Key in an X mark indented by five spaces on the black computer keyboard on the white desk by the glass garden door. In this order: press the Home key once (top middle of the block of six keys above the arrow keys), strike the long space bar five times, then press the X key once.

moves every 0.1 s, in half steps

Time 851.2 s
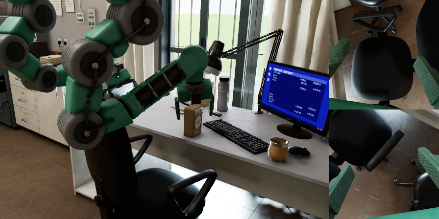C519 R529597507509587548599488504104e447577432 L464605572551567446414531459104e388567523

hold
R500496500 L500496500
R500484500e500484500 L500484500e500484500
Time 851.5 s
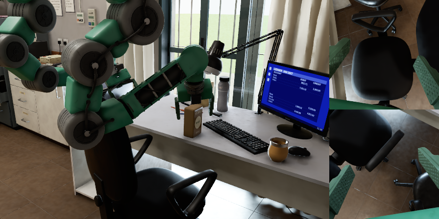C519 R529596507509587548599488504104e448577432 L464604572551567446414531459104e388567523

R500466500e500466500 L500466500e500466500
R500450500e502454500 L500450500e500452500
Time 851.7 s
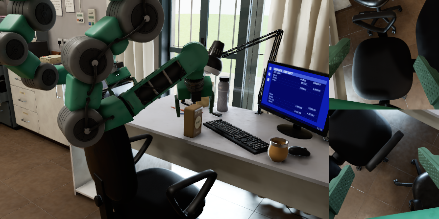C519 R529593507509587548599488504104e448575432 L464601572551567446414531459104e388564523

R500446500e504454503 L500446500e500450500
R500446500e504454503 L500446500e500450500
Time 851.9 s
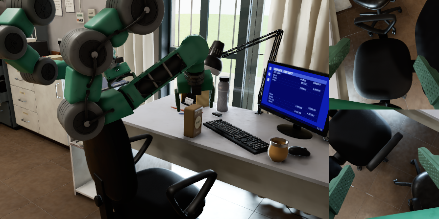C519 R529588507509587548599488504104e448570433 L464596572551567446414531459104e388559523

R500450500e502452500 L500450500e500452500
R500454500e500452500 L500454500e500452500
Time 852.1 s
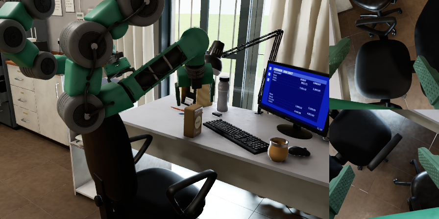C519 R529582507509587548599488504104e448565433 L464590572551567446414531459104e388554523

R500454500e500452500 L500454500e500452500
R500454500e500452500 L500454500e500454500
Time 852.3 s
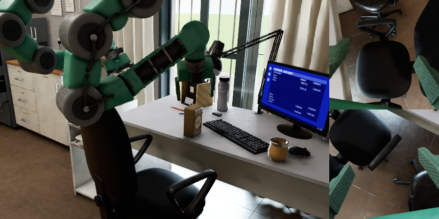C519 R528578507509587548599488504104e448561433 L464586572551567446414531459104e388549523

R500458500e498452500 L500458500e500456500
R500468500e494454497 L500468500e500462500
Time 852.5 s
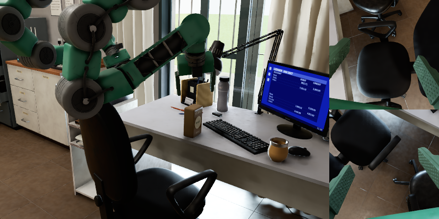C519 R529573507509587548599488504104e448556433 L464581572551567446414531459104e388545523

Le500478500
R500496500
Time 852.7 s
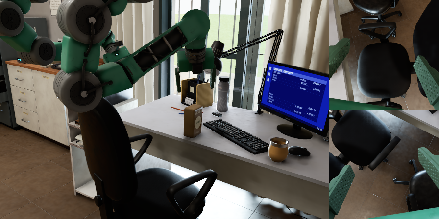C519 R529571507509587548599488504104e447552432 L464579572551567446414531459104e388542523

hold
hold
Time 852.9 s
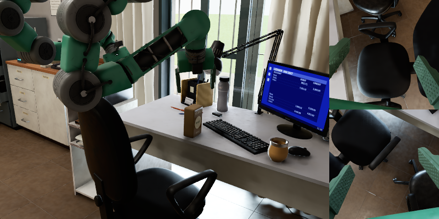C519 R529572507509587548599488504104e447552432 L464580572550567446414531458104e388542523

hold
hold
B500500499
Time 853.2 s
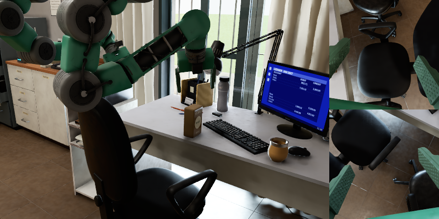C519 R529572507509587548599488504104e447552432 L464580572551567446414531459104e388542523

B500500494
B500500488
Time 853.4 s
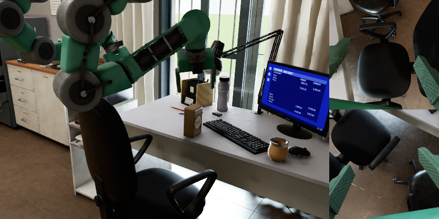C519 R529572506509587548599488503104e447552432 L465580572550567446414531459104e388542524

B500500480
B501500474
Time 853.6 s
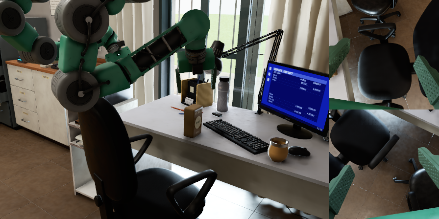C519 R529572504510587547599488501104e446552432 L467580571549567444413531461104e389542525

B501499467
B501499461
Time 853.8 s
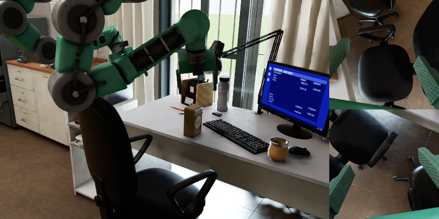C519 R530572500512587547599488496104e443552432 L471580570546567442411531465104e391542527

B500499455
B501500449
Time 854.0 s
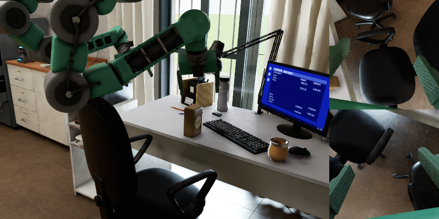C519 R531572493515587546599488490104e440552431 L476580567542567439409531471104e394542530

B501500444
B501499439
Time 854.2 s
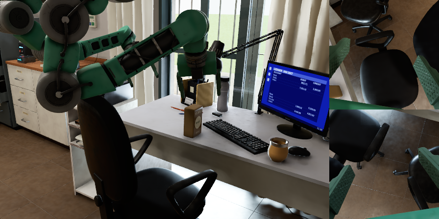C519 R531572486519587545598488482104e435552431 L483580564537567436407531478104e397542533

B501499434
B501499429
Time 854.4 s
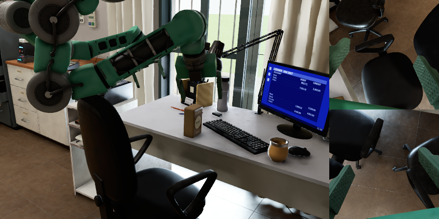C519 R531572477523587543596488473104e430552431 L490580559531567433406531487104e402542537

B501499425
B501499421
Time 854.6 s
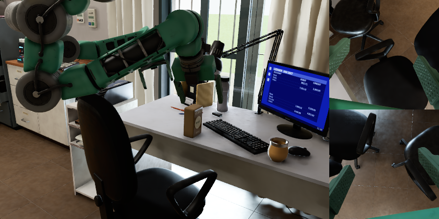C519 R529572467528587540592488463104e425552432 L498580553524567430405531497104e408542540

B501499418
B501499417
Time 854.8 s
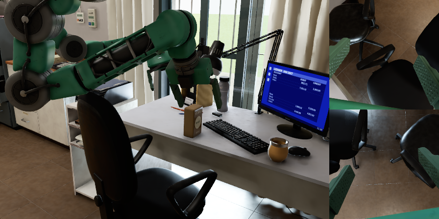C519 R526571456532587537587488452104e418552434 L505580545515567428405531509104e414542543

B502499414
B502499413
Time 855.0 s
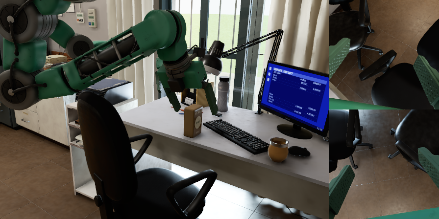C519 R522572445537587532580488442104e412552437 L512580536506567426407531521104e422542545

B501499412
B501499412
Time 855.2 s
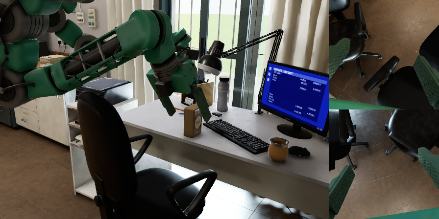C519 R518571437540587529574488434104e406552440 L517580528499567426410531530104e430542546

B501499413
B502499412
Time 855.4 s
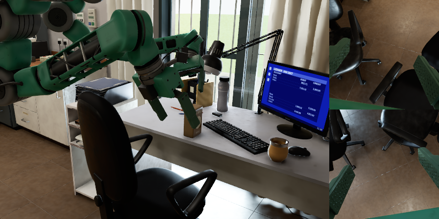C519 R509572424544587522563488423104e400552444 L522580515487567427415531544104e437542547

B502499413
B501499414
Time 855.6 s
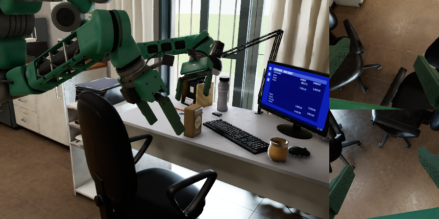C519 R500571415546587516553488416104e396552449 L526580504478567429422531554104e445542546

B501499417
B501499420
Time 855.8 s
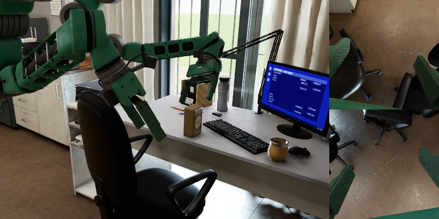C519 R491572408548587510542488410104e391552454 L527580492469567433429531563104e453542544

B501499423
B501499427
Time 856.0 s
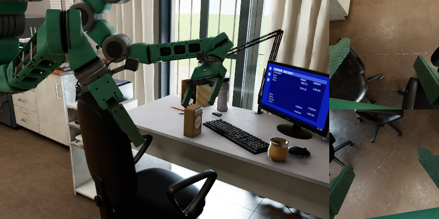C519 R482571402549587505531488406104e388552460 L527580482462567437437531571104e459542542

B501499431
B501499436
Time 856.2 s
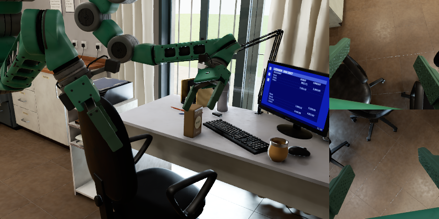C519 R475571399549587501524488404104e386552465 L527580475457567440442531576104e465542539

B501499440
B501499444
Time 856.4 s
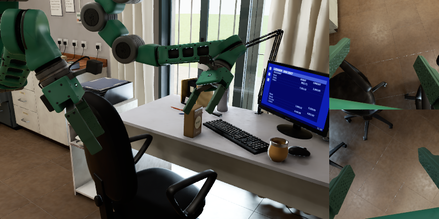C519 R465572395549587496513488402104e384552469 L525580464450567445451531582104e469542536

B501500451
B501500456
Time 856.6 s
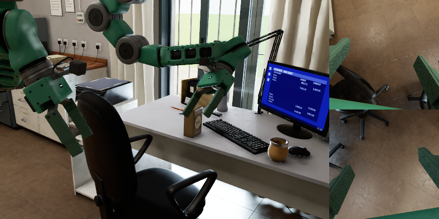C519 R458571393548587492506488401104e383552473 L523580458447567449457531585104e473542534

B501500462
B501499469
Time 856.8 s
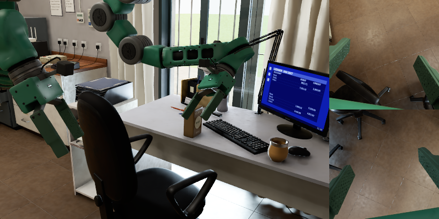C519 R453572392547587489500488401104e382552476 L522580453444567452462531587104e476542532

B500499476
B500500482
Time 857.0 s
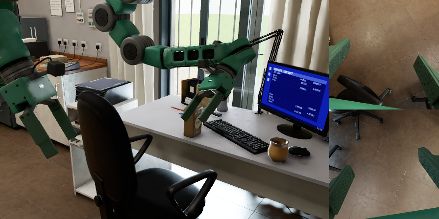C519 R450571391547587487496488401104e382552478 L520580450442567454466531589104e478542530

B500500488
hold
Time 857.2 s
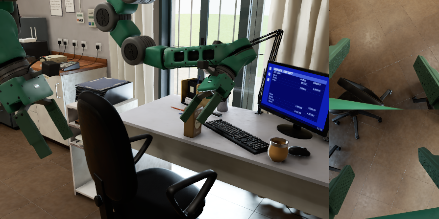C519 R448572391547587487494488401104e382552479 L519580448441567455467531589104e478542529

hold
hold
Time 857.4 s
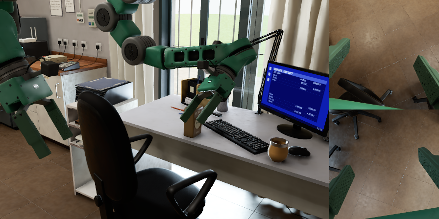C519 R448572391547587486494488401104e382552479 L519580448441567455468531589104e478542529

hold
hold
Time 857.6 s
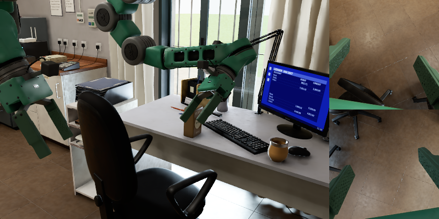C519 R448572391547587486494488401104e382552479 L519580448441567455467531589104e478542529

hold
L524504502494502489460
L552508505488502477460
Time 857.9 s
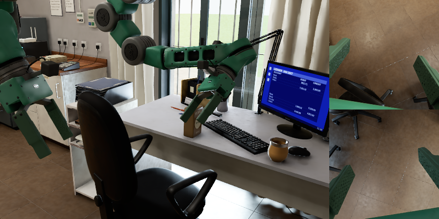C519 R448572391547587486494488401104e382552479 L521580448442568455468533589104e479542529

L580512508482504464460
L595514513480506456500
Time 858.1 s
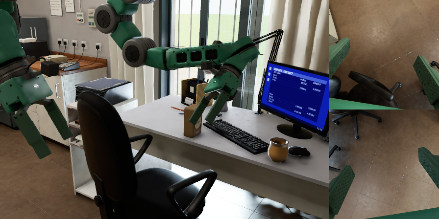C519 R448572391547587486494488401104e382552479 L528581449449571451474541587103e479544529

L614516521479508445460
L627518529480508440460
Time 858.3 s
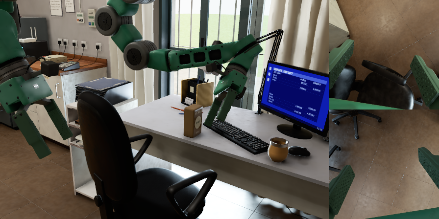C519 R448572391547587486494488401104e382552479 L539582451461575447484551584087e481547528

L634520545487510437460
L636520559493510436460
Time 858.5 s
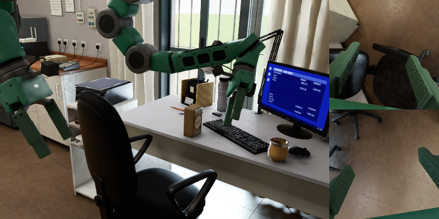C519 R448572391547587486494488401104e382552479 L552584455475579444498558582069e482550528

L633520573502512435460
L631522585508514436460
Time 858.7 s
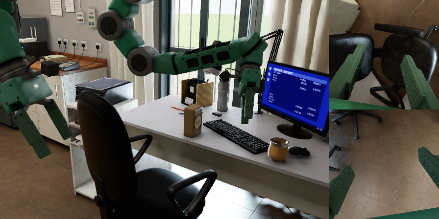C519 R448572391547587486494488401104e382552479 L565586461490582444514557581051e483552527

L625522598513516439460
L617522607519516442460
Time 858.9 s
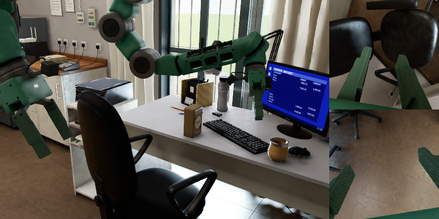C519 R448572391547587486494488401104e382552479 L574588468501584446526551582038e485554527

L607522617526518446467
L596524623531518451500
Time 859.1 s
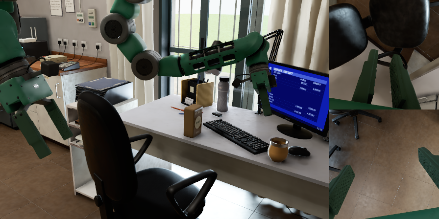C519 R448572391547587486494488401104e382552479 L586590479515586451540540583020e486555528

L588526630535518455500
L579528636538520460500
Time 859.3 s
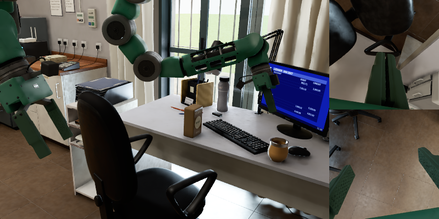C519 R448572391547587486494488401104e382552479 L597593494528588461552520583000e487557528

L568528642543520465500
L557528647546522470500
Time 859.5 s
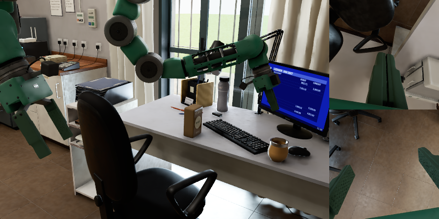C519 R448572391547587486494488401104e382552479 L604596508536589471560502580000e488558529

L544528648549522476500
L535530653552524481500
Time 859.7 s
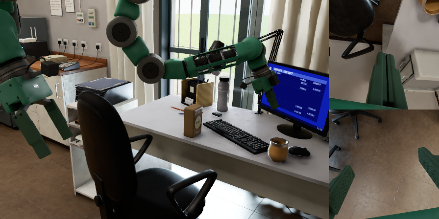C519 R448572391547587486494488401104e382552479 L609598522542589482565484574000e489559529

L525532655553524487500
L515532653554526492500
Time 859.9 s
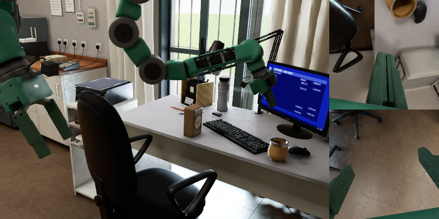C519 R448572391547587486494488401104e382552479 L611601538545589494570468564000e490560530

L505532653555526498500
L494532655557528502500
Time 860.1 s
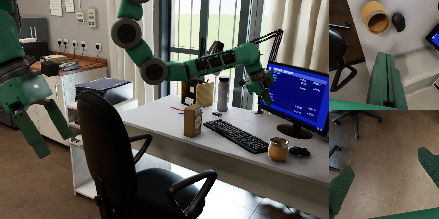C519 R448572391547587486494488401104e382552479 L612604553547588506575457550000e491560531

L482534653555528510500
L474536652556530516500
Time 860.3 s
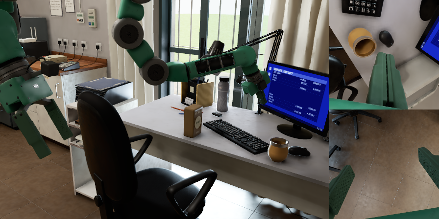C519 R448572391547587486494488401104e382552479 L611608568545587518580451534000e491561532

L469534637551528519500
L467532624547526521500
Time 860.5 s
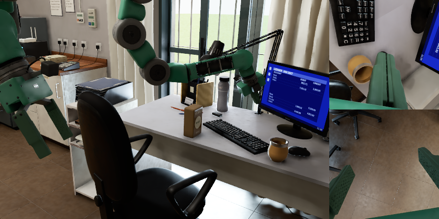C519 R448572391547587486494488401104e382552479 L608611582542586529586452517000e492561533

L469526602537522519500
L476520579530518516500
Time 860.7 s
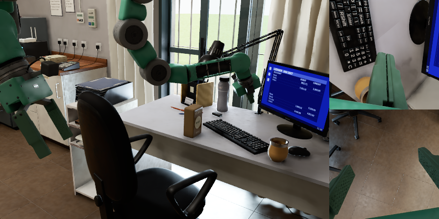C519 R448572391547587486494488401104e382552479 L605613593539584537590457504000e492562534

L486510544517510509500
L493504515
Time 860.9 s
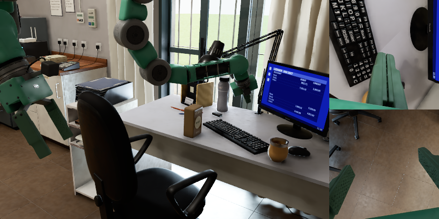C519 R448572391547587486494488401104e382552479 L604615598538583541592460497000e493562535

hold
hold
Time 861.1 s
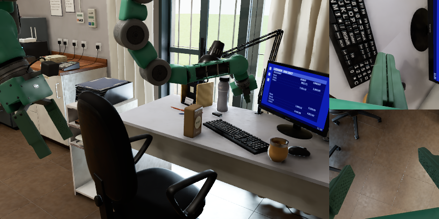C519 R448572391547587486494488401104e382552479 L603615598538583541592460496000e492562535

hold
R500504500 L500506500e500510500
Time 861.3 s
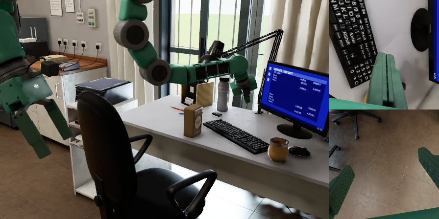C519 R448572391547587486494488401104e382552479 L603615598538583541592460497000e492562535

R500518500e500518500 L500518500e500524500
R500536500e500534500 L500536500e500540500
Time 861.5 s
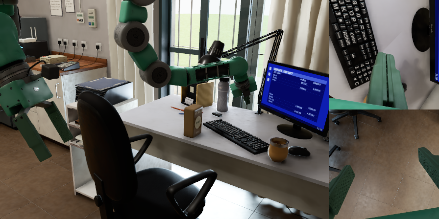C519 R448574391547587486494488401104e382554479 L603617598537583541592460497000e492564535

R500548500e500546502 L500548500e500550500
R500554500e500552502 L500556500e500554500
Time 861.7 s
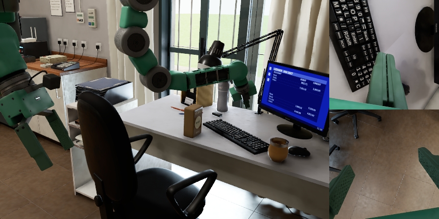C519 R448579391547587486494488401104e382558479 L603623598537583541592460497000e492569535

R500552500e500552500 L500554500e500552500
R500544500e500548498 L500542500e500546500
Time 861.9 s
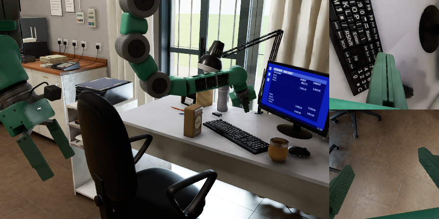C519 R448584391547587486494488401104e382563479 L603628598537583541592460497000e492574535

R500526500e500532498 L500526500e500530500
hold
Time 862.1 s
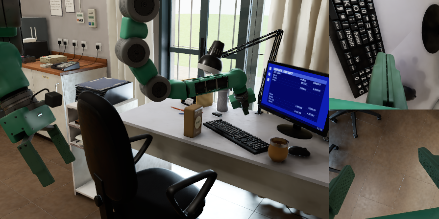C519 R448586391547587486494488401104e382567479 L603630598537583541592460497000e492578535

hold
hold
